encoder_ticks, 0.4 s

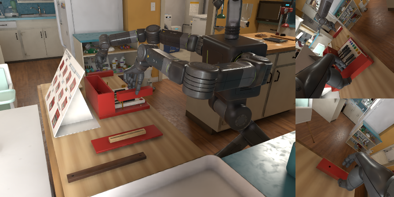R joints 104 45 -120 42 75 -70 79, 611 -592 933, 0 0 -100, 25 -97 0, 45, tips 15 17 124, 23 77 125, 6 77 125, -10 40 66, -21 39 60. L joints 100 29 -89 104 87 -56 -1, 464 -19 997, 16 5 -99, -25 97 1, 27, tips 17 -24 126, 20 -67 126, 4 -65 125, -10 -40 67, -21 -39 59. Torso joints 263. Base. Camera 617 968 1416, -19 -89 -42, -98 21 1
3226,2557,688,2523,2903,1255,2947,45,15,17,124,23,77,125,6,77,125,-10,40,66,-21,39,60,3189,2380,1039,3234,3042,1409,2040,27,17,-24,126,20,-67,126,4,-65,125,-10,-40,67,-21,-39,59,263,0,0,2048

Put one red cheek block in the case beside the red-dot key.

3229,2557,686,2530,2900,1252,2953,45,15,17,124,23,77,125,6,77,125,-10,40,66,-21,39,60,3179,2302,1038,3167,3023,1417,2047,12,18,-51,118,20,-53,122,5,-52,120,-10,-40,67,-21,-39,59,263,0,0,2048
